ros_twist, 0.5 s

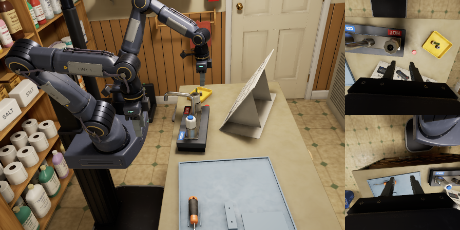R 251 -312 301, 0 1 -100, 0 100 1, 42. L 452 186 200, -1 0 -100, 6 100 0, 38. Base. Camera 489 -1052 867, -14 81 -57, 99 10 -10

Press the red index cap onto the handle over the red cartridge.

right_twist: {linear: {x: 0.000, y: 0.000, z: 0.000}, angular: {x: 0.00, y: 0.00, z: 0.00}}
right_gripper: {position: 0.042}
left_twist: {linear: {x: 0.023, y: 0.110, z: -0.192}, angular: {x: 0.00, y: 0.00, z: 0.00}}
left_gripper: {position: 0.038}
cmd_vel: {linear: {x: 0.000, y: 0.000}, angular: {z: 0.000}}
